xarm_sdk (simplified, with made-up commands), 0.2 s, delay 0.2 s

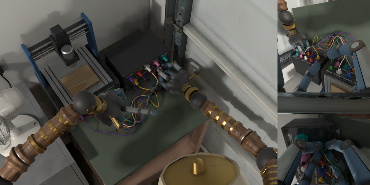R 961 -49 862, 84 49 -25, -51 52 -69, 13, tips 0 -17 178, 18 0 179, 0 16 177, -19 1 179. L 642 158 1059, 28 -43 -86, -90 20 -40, 32, tips 0 26 163, 146 0 158, 0 -26 163, -146 0 158. Base. Camera 3 113 2301, 50 -2 -87, -9 -100 -3
right.set_servo_cartesian([960.7, -49.4, 862.3, -109.8, 43.0, -73.7])
right.set_gripper_position(57)
right.move_thumb(0.0, -16.8, 177.6)
right.move_index(18.5, 0.1, 179.1)
right.move_middle(-0.3, 15.9, 177.4)
right.move_ring(-19.3, 0.7, 178.7)
left.set_servo_cartesian([641.9, 157.7, 1059.5, -155.2, -19.4, -111.4])
left.set_gripper_position(138)
left.move_thumb(0.0, 25.7, 162.7)
left.move_index(145.9, -0.2, 157.7)
left.move_middle(0.1, -25.7, 162.7)
left.move_ring(-146.1, 0.0, 157.5)
base.move(0.0, 0.0, 0.0)

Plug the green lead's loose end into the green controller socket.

right.set_servo_cartesian([959.9, -50.0, 863.0, -110.5, 42.9, -73.8])
right.set_gripper_position(87)
right.move_thumb(0.0, -20.4, 179.7)
right.move_index(11.8, 0.1, 179.0)
right.move_middle(0.1, 19.5, 179.4)
right.move_ring(-20.5, 0.3, 178.9)
left.set_servo_cartesian([641.8, 157.8, 1059.4, -155.2, -19.4, -111.4])
left.set_gripper_position(141)
left.move_thumb(0.0, 26.5, 162.6)
left.move_index(145.9, -0.2, 157.9)
left.move_middle(0.1, -26.4, 163.0)
left.move_ring(-146.1, 0.0, 157.7)
base.move(-0.3, -0.2, 0.0)
